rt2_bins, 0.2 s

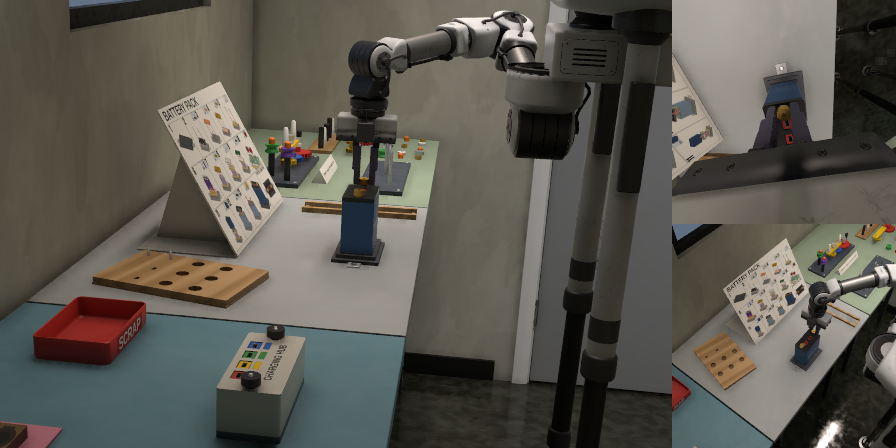R 551 -80 139, 0 0 -100, -100 -4 0, 18. Base. Camera 381 1662 548, 12 -95 -28, -99 -14 4

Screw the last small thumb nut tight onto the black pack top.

0 128 128 128 128 128 62 235 128 128 128
